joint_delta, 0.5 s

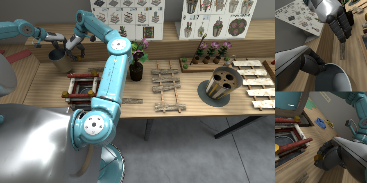R joints 101 17 -93 60 129 -77 -71, 532 -36 191, 1 0 -100, -34 94 0, 20, tips 15 29 124, 24 64 125, 6 65 125. L joints 117 20 -126 75 125 -33 -12, 607 70 173, 0 0 -100, -64 77 0, 0, tips 16 -40 124, 21 -50 126, 5 -52 125. Torso joints 322. Base. Camera -66 -356 787, 51 -1 -86, -3 -100 -1

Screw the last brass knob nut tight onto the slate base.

R499492500488500497497485t502524491i498488496m500487494 L495501504493503495492500t508460475i497527486m500513493 B456449499
